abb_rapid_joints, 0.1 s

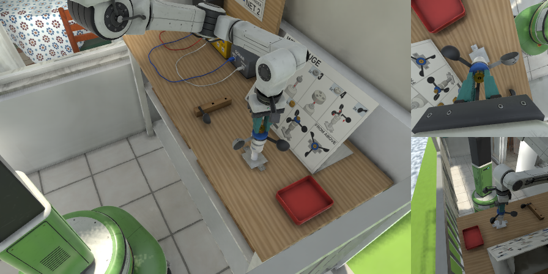R joints -1 65 88 106 -66 -99 -158, 567 -343 169, 0 0 -100, -82 57 0, 23. Torso joints 512. Base. Camera 8 -614 842, 47 42 -77, 67 -74 0
MoveAbsJ [-1.1,65.3,88.0,106.3,-66.4,-98.6,-158.0], vmax, fine, tool0;
g_MoveTo 23.1;
Set_torso [512.4];
Set_base [0.0,0.0,0.0];

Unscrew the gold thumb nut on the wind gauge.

MoveAbsJ [-1.0,65.5,87.7,106.5,-66.8,-98.8,-158.1], vmax, fine, tool0;
g_MoveTo 33.1;
Set_base [0.1,-0.2,0.0];
